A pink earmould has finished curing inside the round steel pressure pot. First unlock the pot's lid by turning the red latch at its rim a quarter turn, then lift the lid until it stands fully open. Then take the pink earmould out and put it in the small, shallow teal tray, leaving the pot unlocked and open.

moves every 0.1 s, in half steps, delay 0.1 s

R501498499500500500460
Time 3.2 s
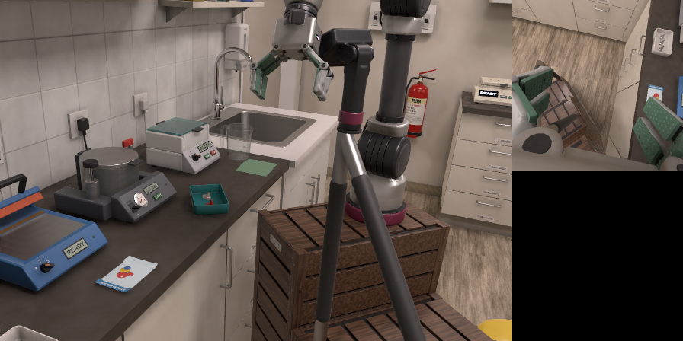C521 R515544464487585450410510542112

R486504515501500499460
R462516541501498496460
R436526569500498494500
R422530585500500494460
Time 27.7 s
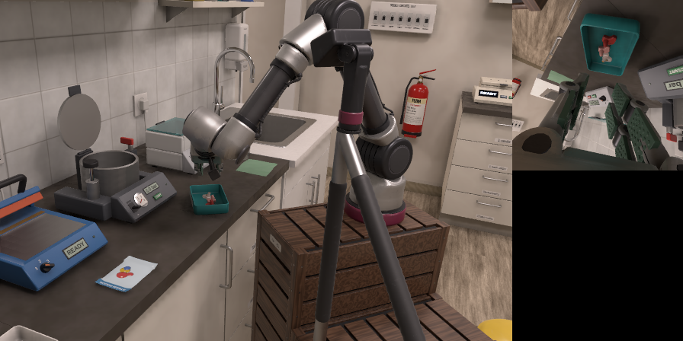C521 R471613547498565576400499498036

hold
hold
hold
hold
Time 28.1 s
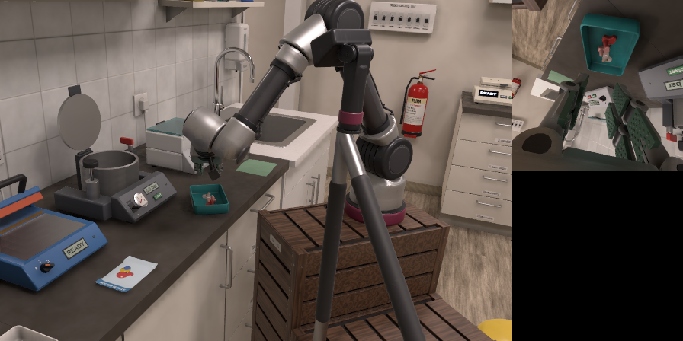C521 R471613547498565576400499498036

done
